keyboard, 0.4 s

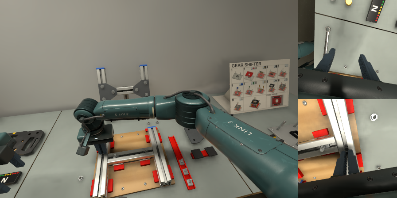R -184 466 291, 0 100 0, -98 0 -19, 6. L -389 389 165, 0 100 0, -18 0 98, 58. Base. Camera 1381, 0 59 81, 100 0 0

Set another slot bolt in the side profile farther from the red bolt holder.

R> a1 w3 x6
